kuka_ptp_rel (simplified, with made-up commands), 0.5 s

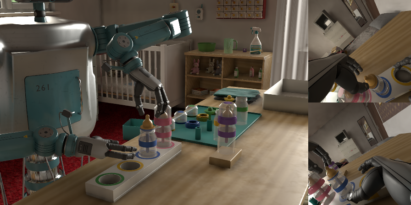R joints 42 36 -74 115 -22 -27 147, 444 50 885, 6 96 -26, 100 -6 0, 72, tips 15 3 124, 22 90 126, 5 90 125. L joints 115 36 -104 131 63 -96 118, 450 151 973, 0 0 -100, -91 -41 0, 38, tips 15 -21 125, 21 -74 125, 4 -73 126. Torso joints 264. Base. Camera 1260 -578 1291, -71 66 -25, 68 73 -1

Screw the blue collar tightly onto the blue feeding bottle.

R: PTP_REL {A1 0.40, A2 -4.49, A3 -0.77, A4 -2.57, A5 -0.04, A6 -1.76, A7 -1.11}
R: GRIP(72.7)
L: PTP_REL {A1 5.95, A2 19.81, A3 -0.43, A4 2.84, A5 1.78, A6 1.11, A7 -13.11}
L: GRIP(71.1)
L: SET_thumb({thumb_x 0.0, thumb_y 11.1, thumb_z 0.1})
L: SET_index({index_x 0.0, index_y -9.5, index_z 0.1})
L: SET_middle({middle_x 0.0, middle_y -11.2, middle_z 0.1})
